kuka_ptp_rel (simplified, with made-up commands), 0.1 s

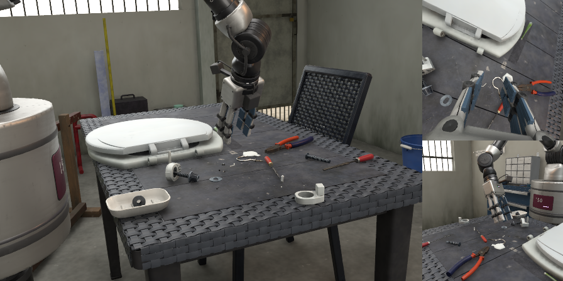R joints 6 56 85 44 48 38, 586 79 96, 5 52 -85, 97 18 16, 48. Torso joints 20. Camera 175 -869 356, 33 90 -27, 93 -36 -5

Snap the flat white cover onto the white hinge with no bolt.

PTP_REL {A1 -1.33, A2 2.44, A3 -5.65, A4 -4.08, A5 2.82, A6 3.16}
